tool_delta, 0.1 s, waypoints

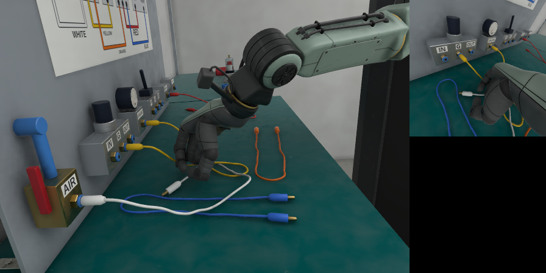R -53 257 493, -33 91 -25, -49 7 87, 7, tips 23 38 127, 24 75 129, 8 52 88, -13 49 78. Base. Camera 280, -3 34 94, 100 8 0

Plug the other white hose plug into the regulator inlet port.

R489498482499500502504t500496502i499504502m500500502r500500502 B500500500
